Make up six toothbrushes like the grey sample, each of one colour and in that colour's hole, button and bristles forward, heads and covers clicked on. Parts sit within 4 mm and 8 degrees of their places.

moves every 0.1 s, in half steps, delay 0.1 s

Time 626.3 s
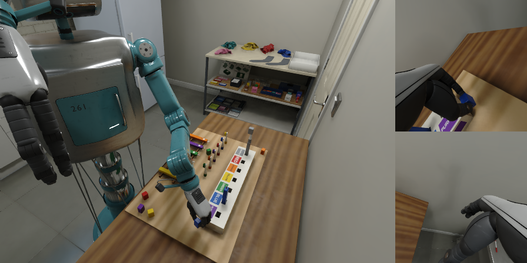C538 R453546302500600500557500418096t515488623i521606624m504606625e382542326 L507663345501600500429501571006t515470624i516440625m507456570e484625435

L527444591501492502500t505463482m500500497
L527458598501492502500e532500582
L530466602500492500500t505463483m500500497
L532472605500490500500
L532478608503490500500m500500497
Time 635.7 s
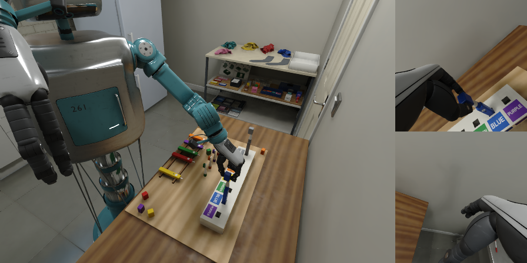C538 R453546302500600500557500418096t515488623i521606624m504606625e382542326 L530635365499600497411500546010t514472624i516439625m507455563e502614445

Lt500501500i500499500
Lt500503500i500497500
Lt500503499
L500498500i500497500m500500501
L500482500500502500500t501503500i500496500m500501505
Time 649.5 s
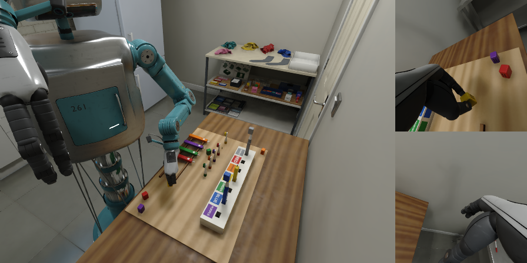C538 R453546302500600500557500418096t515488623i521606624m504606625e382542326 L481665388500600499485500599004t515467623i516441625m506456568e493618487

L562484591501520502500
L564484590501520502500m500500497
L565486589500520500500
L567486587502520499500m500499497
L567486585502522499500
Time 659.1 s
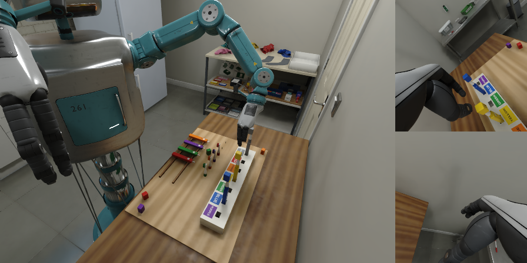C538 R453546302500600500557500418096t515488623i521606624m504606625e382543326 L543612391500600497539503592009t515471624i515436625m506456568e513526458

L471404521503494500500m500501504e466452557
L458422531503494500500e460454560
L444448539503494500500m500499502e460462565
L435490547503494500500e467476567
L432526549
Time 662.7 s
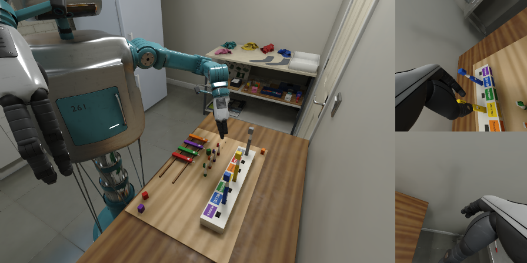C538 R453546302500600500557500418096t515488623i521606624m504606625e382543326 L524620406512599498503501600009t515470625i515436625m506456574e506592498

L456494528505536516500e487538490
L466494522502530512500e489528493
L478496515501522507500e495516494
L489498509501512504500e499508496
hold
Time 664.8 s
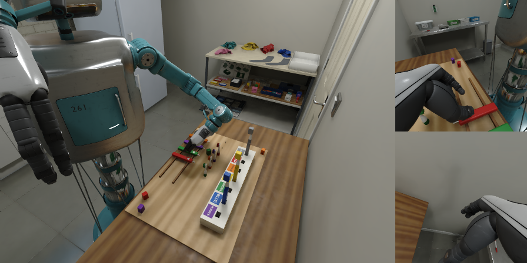C538 R453546302500600500557500418096t515488623i521606624m504606625e382543326 L493659426449582526543499590018t515476625i515430625m506456574e494613494

L486548508508504517500
L495524504
L500508500
hold
L500500500500500500500
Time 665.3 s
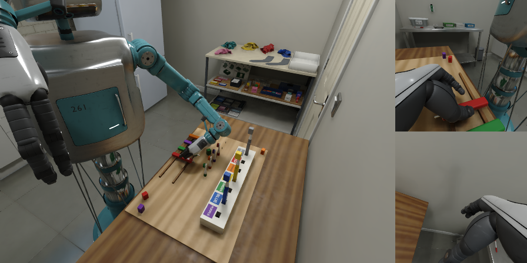C538 R453546302500600500557500418096t515488623i521606624m504606625e382543326 L489669428440573532547500589018t515476625i515430625m506456574e493617489

L500502500
L500516500
L502528499t500496500i500503500
L502534499t500493500i500505500
L500532500i500505500
L500520500t500495500i500505500
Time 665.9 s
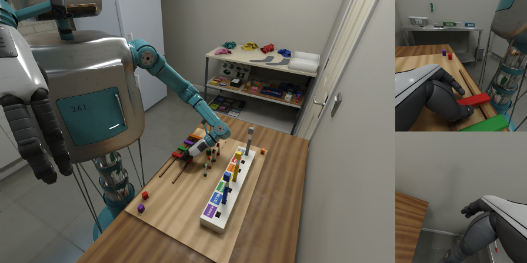C538 R453546302500600500557500418096t515488623i521606624m504606625e382543326 L489675428440573532547500589011t515471625i515434626m506456574e492620486

L500504500t500495500i500505500
L500482500496500495500t500497499i500503499
L504464502494500489500t501491497i501509497m500500498
L514448504488500479500t501485495i502515495m500500497
L525438506485500471500t502483494i503516494m500500497
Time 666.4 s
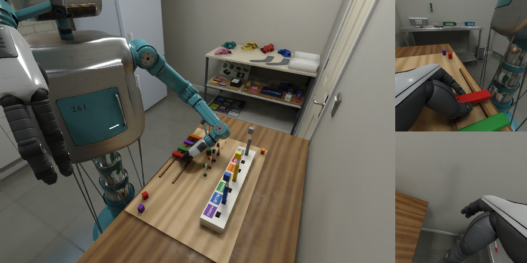C538 R453546302500600500557500418096t515488623i521606624m504606625e382543326 L490672428444577530547500589007t515468624i515437625m506456573e492616491

L536438507484500467500i503517494m500500497
L545442505483500465500m500500497
L551448503483500465500m500500497
L554454500481500467500m500500497
L558460500481500467500
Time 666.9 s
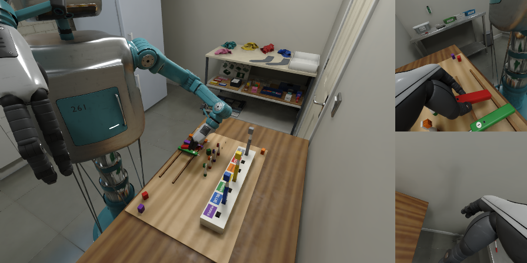C538 R453546302500600500557500418096t515488623i521606624m504606625e382543326 L502657429471594516547500589006t515468624i516437625m506456568e494607502

L560464498483500465500m500500497
L560468496483500465500
L562472494483500465500m500500497
L563476493483500465500
L565480492483500465500
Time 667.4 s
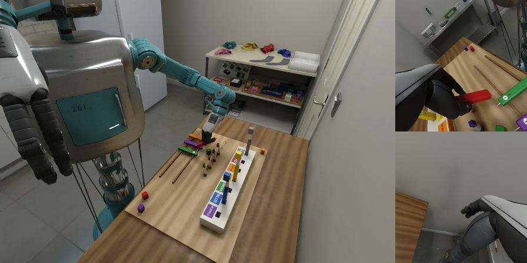C538 R453546302500600500557500418096t515488623i521606624m504606625e382543326 L519648427502600499547500588006t515468624i516437625m507456564e492605505

L567484491483500465500
L568488489483500465500
L567494488481500464500
L567500488481500464500
L567508485483500465500
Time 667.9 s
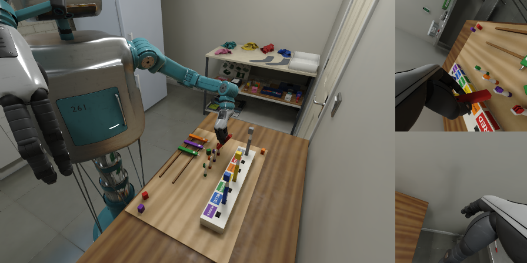C538 R453546302500600500557500418096t515488623i521606624m504606625e382543326 L538645423533593482547500588006t515468624i516437625m507456563e490608504

L566516483483500465500
L560528483481500464500
L550538483483500465500
L536538487486500473500
L524532491489498480500
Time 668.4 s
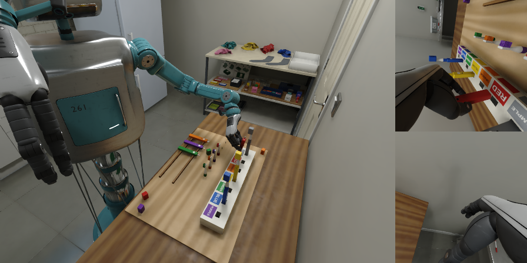C538 R453546302500600500557500418096t515488623i521606624m504606625e382543326 L555651418559575469547500588006t515468624i516437625m507456563e486617498

L512520496494498489500
hold
hold
hold
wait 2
L500500500498504501500
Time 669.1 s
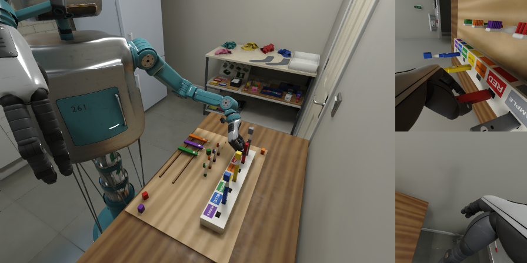C538 R453546302500600500557500418096t515488623i521606624m504606625e382543326 L558654417564569467546500589006t515468624i516437625m507456563e484619497

L500502503
L501506502498504501500
L501512502
L500512500
L499512498
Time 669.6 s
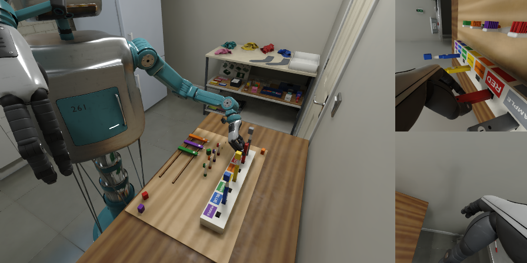C538 R453546302500600500557500418096t515488623i521606624m504606625e382543326 L558655418562569464549501587006t515468624i516437625m507456563e485619496

L500508500
hold
hold
hold
L499514498
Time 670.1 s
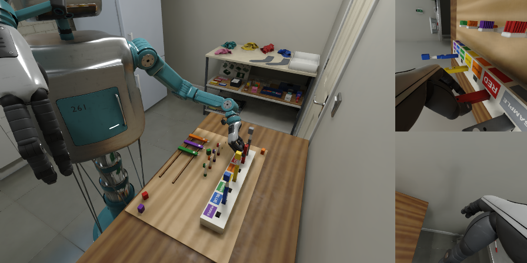C538 R453546302500600500557500418096t515488623i521606624m504606625e382543326 L558657418562569464549501587006t515468624i516437625m507456563e484619496

L500528500
L500530500
L500522500t501488496i502512496m500499499
L500512500t500496499i500504499m500499500
Lt500501500i500499500m500501500
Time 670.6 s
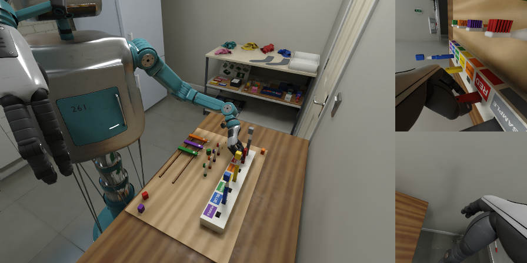C538 R453546302500600500557500418096t515488623i521606624m504606625e382543326 L558663418562569464549501587007t515468624i516437625m507455563e483621494

Lt500501500i500499500m500501501
Lt500501500i500499500
hold
L496498501501498502500t500502500i500498500
L480488503499494506500t500503500i500498500
L460478504497486510500t500502500
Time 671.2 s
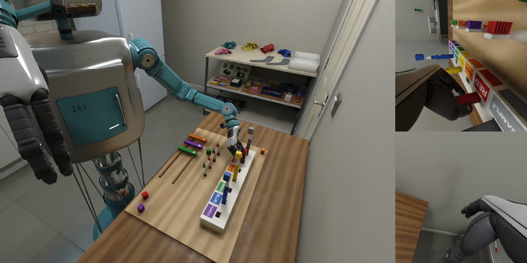C538 R453546302500600500557500418096t515488623i521606624m504606625e382543326 L557663418562570465548502588011t515471624i515434625m507456564e483621494

L434470494500478516500t500502500m500500503e454504529
L411468478499474521500m500500505e444512519
L402472463497470522500i500499500m500500506e439526500
L400482452497468522500t500501500m500500502e434540475
L402488445499468524500m500500502e431550452
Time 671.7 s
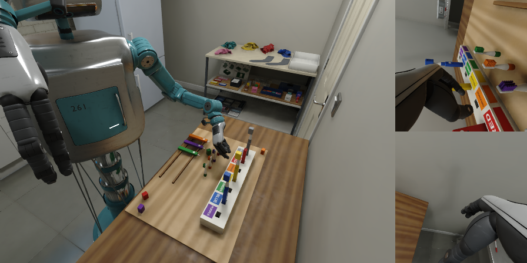C538 R453546302500600500557500418096t515488623i521606624m504606625e382543326 L536656413556579477527509596014t515473624i515432625m507456569e471624499

L404492443497468525500m500500502e426550436
L406496442496468524500m500499503e424544430
L406498442497468522500m500500502e438530442
L405500445499468524500m500500502e456518458
L405502445499468524500m499500502e466512463
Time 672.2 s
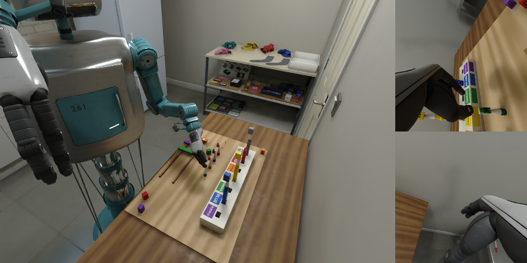C538 R453546302500600500557500418096t515488623i521606624m504606625e382543326 L507655398541591491492513599015t515474624i515432625m507456572e451636482

L404506446497470522500e469510464
L403508449497470522500e470510462
L405510451499468524500m500500501e473508463
L403512452497468525500e477506462
L401516453496468524500e480504465
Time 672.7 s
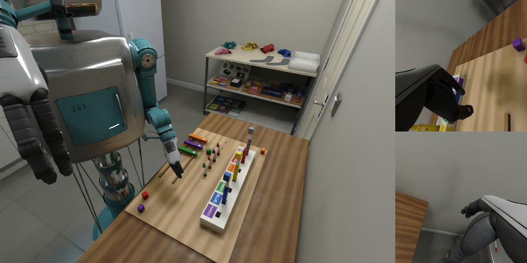C538 R453546302500600500557500418096t515488623i521606624m504606625e382542326 L480657385522598499462510592015t515474624i515432625m506456574e443638472

L401520456497468522500e484504464
L403526462499470524500e488502466
L409534465497470522500e492502471
L430538476498476520500e501502482
L458536485498482514500e507502492
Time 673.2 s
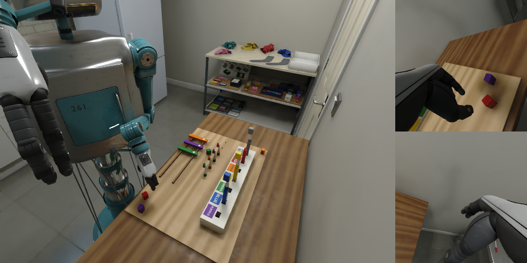C538 R453546302500600500557500418096t515488623i521606624m504606625e382543326 L457664376505600501439502579015t515474624i515432625m506456574e440639465

L481524495e506502498
hold
L500500500498500501500
hold
L501502502
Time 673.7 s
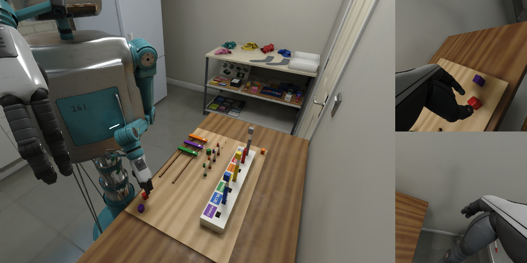C538 R453546302500600500557500418096t515488623i521606624m504606625e382543326 L453668375500600500434500575015t515474624i515432625m506456574e440639464

L502514499500502500500e521500504
L502528499t500498500i499503500e538502506
L502534499t501496500i500505500e545502505
L501532502t500496500i500505500e539500505
L501520502t500496500i500506500e525500503
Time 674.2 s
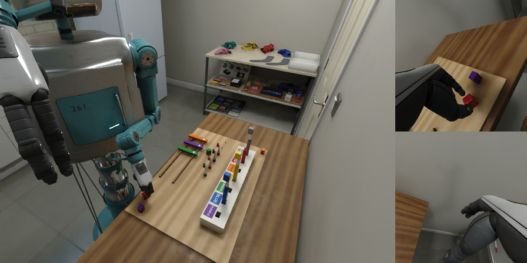C538 R453546302500600500557500418096t515488623i521606624m504606625e382543326 L454673375500600500435500576010t515471624i515435626m506456574e447639465

Lt500497500i500505500
Lt500497500i501506500
L502496499500502500500t500494498i501508497
L506486508500506500500t502479493i504521491m500500497e526498507
L516474523500510500500t504466484i506532482e553494522
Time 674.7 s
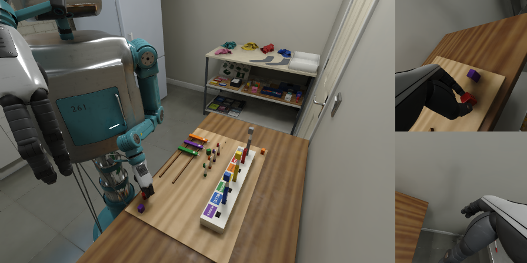C538 R453546302500600500557500418096t515488623i521606624m504606625e382543326 L454674375500600500436500577005t515469624i516441625m506456574e452639466

L537470550500520500500t505463482i507534481m500500497e577484551
L557470572501530502500t505463481i506534480m500500497
L568472582501536502500t506464482m500500497
L573474582500538500500m500500497
L576476580500538500500m500500497
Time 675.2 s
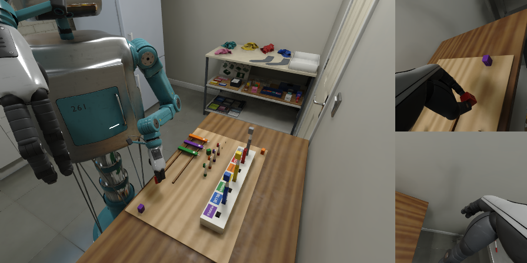C538 R453546302500600500557500418096t515488623i521606624m504606625e382543326 L469666393500600500459500591003t515467624i516441625m506456569e476629486

L579476580500538500500
L582478578500536500500t506464482m500500497
L581480573501536502500e609326557
L574484561501532502500m500500497e592328526
L565484550500526500500e574336497
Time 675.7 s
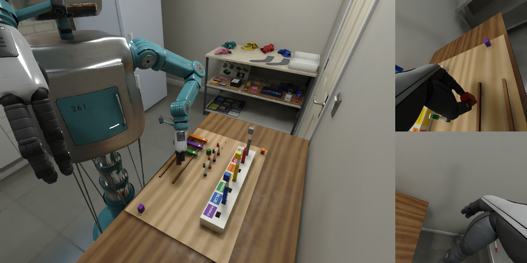C538 R453546303500600500557500418096t515488623i521606624m504606625e382543326 L489661412499600500491500600003t515467624i516441625m506456564e504590503

L560486544499524498500
Re500498500 L566486547500528500500e562326433
L578486556501534502500
L594482563502536499500
L592482565500536500500e507420448
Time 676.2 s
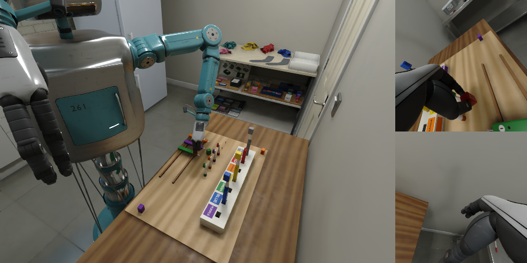C538 R453546302500600500557500418096t515488623i521606624m504606625e382542326 L509657426500600500518500598003t515467624i516441625m506456563e516550489

L593484562500538500500e507452454
L592488557501538502500e509478460
L579496545501532502500
L559502532500522500500
L534504517500512500500
